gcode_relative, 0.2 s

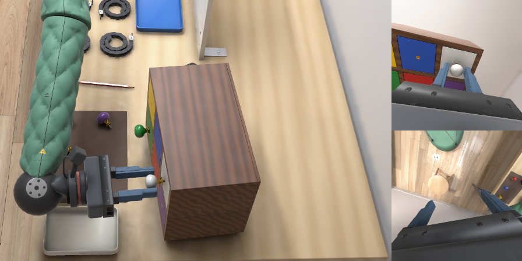R 541 47 399, 0 0 -100, 0 100 0, 110. L 986 465 166, 47 88 0, 88 -47 -1, 36. Camera 1497 42 1222, -42 43 -80, 61 79 10

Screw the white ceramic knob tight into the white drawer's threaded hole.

T1 G91 G1 X-0.2 Y0.4 Z0.1
T2 G91 G1 X-0.7 Y0.5 Z-0.1 A-12.5 B-21.8 C2.5 S36.3
